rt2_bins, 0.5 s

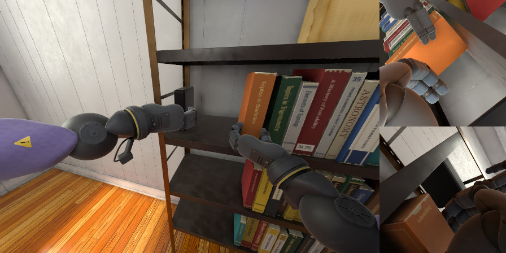R 453 -335 63, 63 -73 28, 75 66 2, 40, tips 19 12 106, 26 68 107, 7 68 107. L 578 -180 99, 83 -56 0, 56 83 0, 60, tips 17 -2 105, 26 -78 107, 7 -78 107. Head -28 23. Camera 265 -54 207, 81 -43 -41, -47 -88 0

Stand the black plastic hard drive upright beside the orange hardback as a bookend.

0 120 121 119 127 127 128 177 127 128 127 128 128 128 128 128 128 146 110 128 128 129 137 70 128 128 128 128 128 128 128 128 128 128 128
